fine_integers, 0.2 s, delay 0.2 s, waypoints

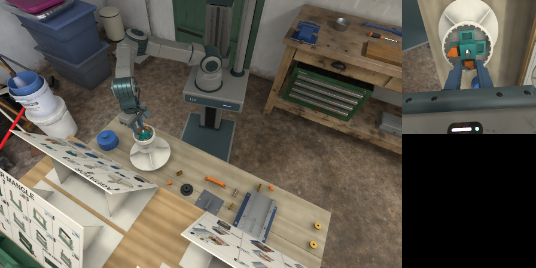R 552 -203 207, 0 0 -100, 97 -25 0, 25. Camera 1052 181 956, -57 -13 -81, -24 97 2
55240,-20281,20708,-24788,-19279,56,2513

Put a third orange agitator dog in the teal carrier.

55603,-13827,22960,-25709,-18058,11,2813
